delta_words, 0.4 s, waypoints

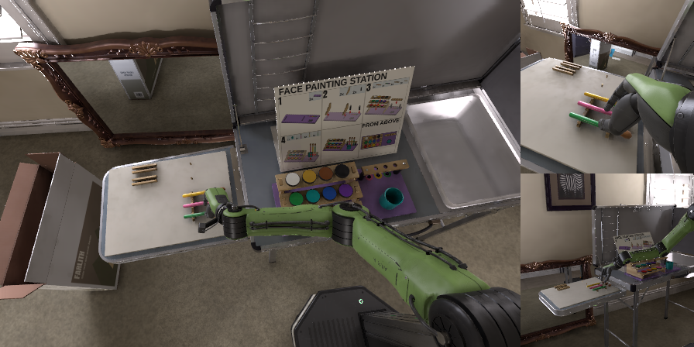R -195 880 272, -43 90 -5, -18 -4 98, 9, tips 15 29 124, 16 63 125, 6 44 74, -10 41 66. Base. Camera 1691, -2 91 41, 100 2 0

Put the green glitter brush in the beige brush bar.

R right 1 down 44 away 1 tipnear 2 tipright 1 open 3t500498500i499503501m500500500r500500500 B500500500
